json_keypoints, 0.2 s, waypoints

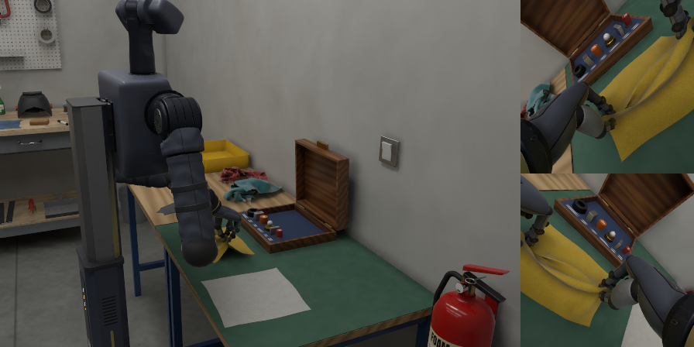R 298 -20 889, 4 0 -100, 99 10 4, 0, tips 15 33 124, 23 46 124, 6 47 125, -10 42 59, -22 41 53. L 302 167 845, 2 -1 -100, -98 18 -2, 4, tips 15 -31 123, 23 -46 124, 6 -54 124, -10 -41 60, -21 -41 54. Camera -332 -1385 1607, 46 83 -31, 88 -48 1
{"right": {"points": [293.7, -20.2, 1008.5, 288.3, -21.4, 888.2, 308.2, -19.5, 889.0], "thumb": [14.8, 32.7, 124.3], "index": [23.1, 45.9, 124.2], "middle": [5.6, 47.5, 124.9], "ring": [-10.4, 41.6, 59.1], "little": [-21.6, 40.9, 53.5]}, "left": {"points": [299.6, 167.4, 965.3, 290.4, 168.7, 845.0, 314.4, 164.3, 845.6], "thumb": [15.4, -30.8, 123.2], "index": [22.8, -46.2, 124.2], "middle": [5.9, -54.1, 123.9], "ring": [-9.7, -40.8, 59.9], "little": [-21.4, -40.6, 54.0]}}

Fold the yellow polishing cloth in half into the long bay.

{"right": {"points": [293.9, -20.3, 1008.5, 288.5, -21.6, 888.2, 308.4, -19.7, 889.0], "thumb": [15.5, 39.6, 122.6], "index": [22.4, 44.3, 123.5], "middle": [6.0, 46.7, 123.9], "ring": [-10.6, 41.8, 58.9], "little": [-21.1, 40.6, 53.7]}, "left": {"points": [300.4, 168.7, 982.8, 293.8, 169.2, 862.5, 314.8, 165.3, 863.2], "thumb": [15.4, -32.6, 123.2], "index": [22.3, -44.8, 124.2], "middle": [5.9, -52.5, 124.0], "ring": [-9.8, -41.0, 59.6], "little": [-21.0, -40.6, 54.0]}}
